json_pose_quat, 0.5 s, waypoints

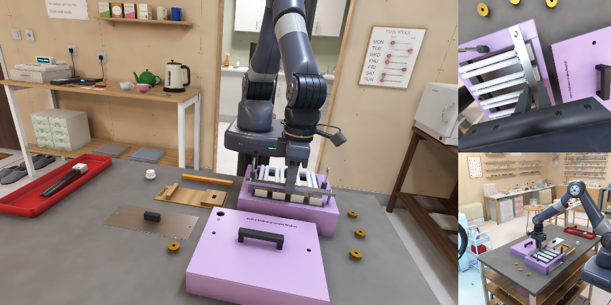R 523 140 981, 0 0 -100, 100 1 0, 15. Base. Camera 1094 84 1290, -91 -16 -39, -20 98 6
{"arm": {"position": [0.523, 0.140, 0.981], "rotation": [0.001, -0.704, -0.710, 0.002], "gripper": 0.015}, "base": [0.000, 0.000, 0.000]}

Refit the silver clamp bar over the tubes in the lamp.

{"arm": {"position": [0.523, 0.140, 0.975], "gripper": 0.008}}
